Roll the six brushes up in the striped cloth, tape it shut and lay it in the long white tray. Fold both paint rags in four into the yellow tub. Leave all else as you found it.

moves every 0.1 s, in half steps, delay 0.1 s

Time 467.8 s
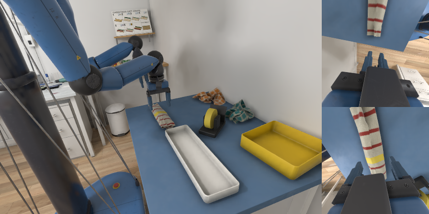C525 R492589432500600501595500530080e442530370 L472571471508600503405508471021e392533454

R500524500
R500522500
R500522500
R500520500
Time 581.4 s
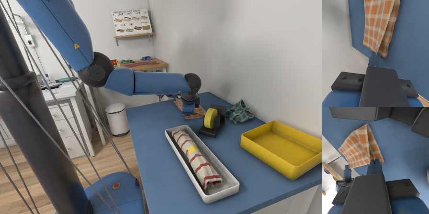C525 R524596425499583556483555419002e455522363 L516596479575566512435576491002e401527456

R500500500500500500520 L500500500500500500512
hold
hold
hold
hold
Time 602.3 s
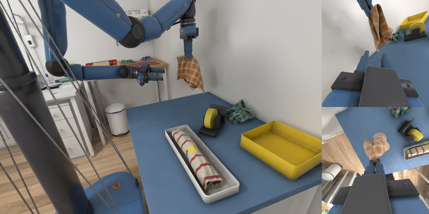C525 R531534450500600500517500401008e476500398 L500556467597510477476564427040e377527442

L529506480482506483500
L531504480482508483500
L532504479480508484500
L534504479480508484500
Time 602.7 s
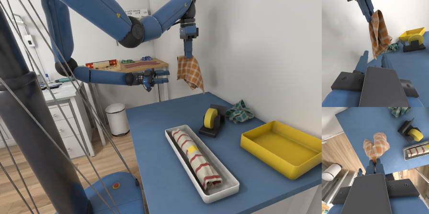C525 R531534450500600500517500401008e476500398 L507558463596492471480556419041e384529448

L536502478482508483500
L534500479483506485500
L522500487490504492500
L507500494497502496500
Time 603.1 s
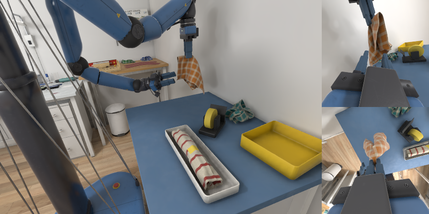C525 R531534450500600500517500401008e476500398 L515558458592477469482547413041e395531454

hold
hold
hold
hold
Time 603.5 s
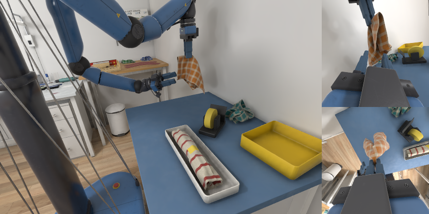C525 R531534450500600500517500401008e476500398 L515558458592476468482547413041e397531454

hold
hold
hold
hold
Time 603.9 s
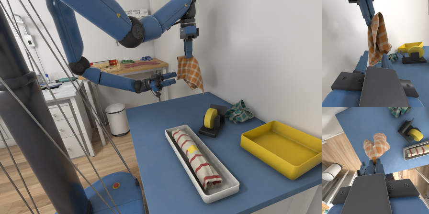C525 R531534450500600500517500401008e476500398 L515558458592477468482547413041e396531454

hold
hold
hold
hold
hold
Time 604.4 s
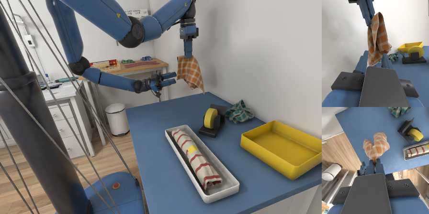C525 R531534450500600500517500401008e476500398 L515558458592477468482547413041e396531454

hold
hold
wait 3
L508496498500500500496
L517494494500500500493
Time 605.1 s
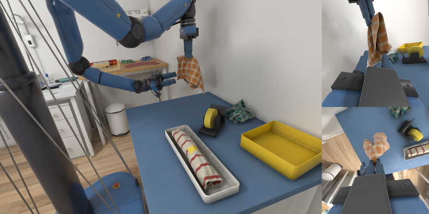C525 R531534450500600500517500401008e476500398 L515558458592477468482547413041e396531454

L523494491
L523494491500500500490
L523492493
L521492494500500500497
